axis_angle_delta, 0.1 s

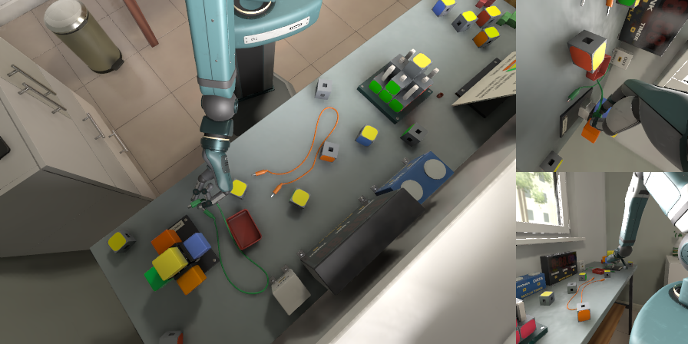R 560 -317 84, 31 -86 -41, 92 38 -11, 0, tips 18 36 124, 16 57 125, 7 44 64. Camera 686 -197 639, -25 7 -97, 34 94 -2

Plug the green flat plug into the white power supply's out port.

position: 1.7 0.9 1.8; rotation: -0.68 0.49 0.55 9.1; thumb: 0.1 0.9 -0.3; index: 0.1 -0.8 -0.2; middle: 0.0 0.1 -0.1
